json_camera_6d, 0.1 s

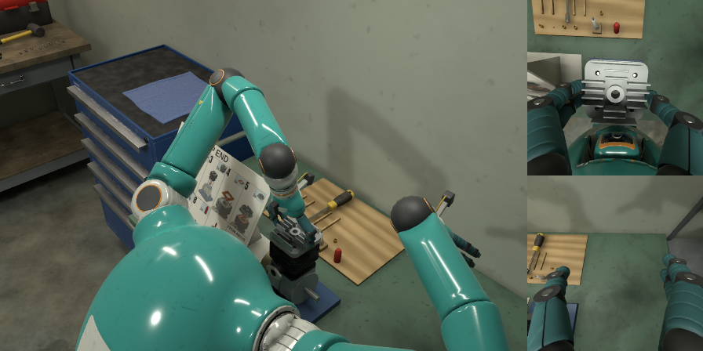R 365 135 1010, 49 28 83, 71 42 -56, 126, tips 0 -75 146, 12 74 147, -12 74 147. L 72 127 1128, 19 66 72, 65 47 -60, 84, tips 0 51 145, 12 -50 147, -12 -49 147. Base. Camera 1017, 0 -80 -60
{"right": {"position": [0.365, 0.135, 1.010], "rotation": [0.503, -0.864, -0.007, 0.712, 0.419, -0.563], "gripper": 0.126, "thumb": [0.000, -0.075, 0.146], "index": [0.012, 0.074, 0.147], "middle": [-0.012, 0.074, 0.147]}, "left": {"position": [0.072, 0.127, 1.128], "rotation": [0.736, -0.585, 0.341, 0.650, 0.466, -0.600], "gripper": 0.084, "thumb": [0.000, 0.051, 0.145], "index": [0.012, -0.050, 0.147], "middle": [-0.012, -0.049, 0.147]}, "base": [0.000, 0.000, 0.000]}

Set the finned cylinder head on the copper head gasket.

{"right": {"position": [0.365, 0.135, 1.010], "rotation": [0.505, -0.863, -0.006, 0.712, 0.420, -0.562], "gripper": 0.126, "thumb": [0.000, -0.075, 0.146], "index": [0.012, 0.074, 0.147], "middle": [-0.012, 0.074, 0.147]}, "left": {"position": [0.072, 0.131, 1.129], "rotation": [0.736, -0.585, 0.341, 0.649, 0.467, -0.601], "gripper": 0.069, "thumb": [0.000, 0.028, 0.144], "index": [0.012, -0.030, 0.146], "middle": [-0.012, -0.030, 0.146]}, "base": [0.000, 0.000, 0.000]}
